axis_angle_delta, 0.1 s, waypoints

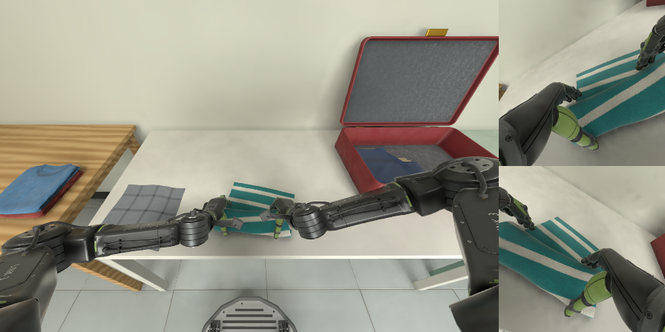R 403 -90 36, -2 20 -98, 100 -1 -2, 96, tips 15 -10 124, 21 100 126, 4 104 125, -13 104 122, -28 103 103. L 415 81 30, 11 -20 -97, -99 1 -11, 96, tips 15 9 124, 21 -103 125, 4 -103 125, -12 -104 122, -28 -102 104. Base. Head 0 46. Camera 103 0 624, 69 0 -72, 0 -100 0

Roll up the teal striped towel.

right position: 0.4 -0.1 -0.8; rotation: 0.73 -0.65 0.20 0.1; gripper: 9.0; thumb: 0.0 0.3 0.1; index: 0.0 0.0 -0.1; middle: 0.0 -0.3 0.0; ring: 0.0 -0.3 0.0; little: 0.0 -0.2 0.2
left position: 0.3 0.0 -0.8; rotation: -0.15 -0.99 0.04 0.5; gripper: 8.1; thumb: 0.0 -1.3 0.3; index: 0.0 0.8 0.2; middle: 0.0 0.4 0.0; ring: 0.0 0.8 0.0; little: 0.0 0.5 0.3
base: 0.0 0.0 0.0
head: 0.0 -0.9
